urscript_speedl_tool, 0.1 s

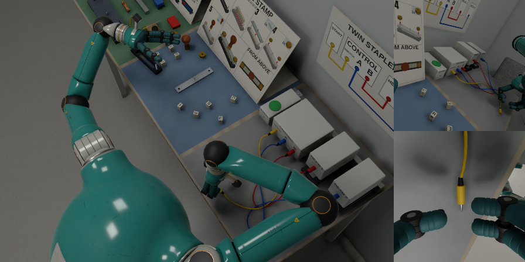R -13 1257 477, 0 100 0, -57 0 -82, 22, tips 0 -20 130, 12 19 131, -12 19 131. L -167 1058 879, 92 7 -38, -33 -39 -86, 126, tips 0 75 145, 12 -74 147, -12 -74 147. Base. Camera 1310, -6 88 47, 100 7 0

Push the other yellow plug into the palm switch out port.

speedl(in_tool([0.020, 0.007, 0.119, 0.02, -0.01, 0.07]), a=5) # right
rq_move(210) # right
set_thumb([0.000, 0.000, 0.000]) # right
set_index([0.000, 0.000, 0.000]) # right
set_middle([0.000, 0.000, 0.000]) # right
speedl(in_tool([0.000, 0.000, 0.000, 0.00, 0.00, 0.00]), a=5) # left
rq_move(0) # left
set_thumb([0.000, 0.000, 0.000]) # left
set_index([0.000, 0.000, 0.000]) # left
set_middle([0.000, 0.000, 0.000]) # left
set_base([0.000, 0.000, 0.00])
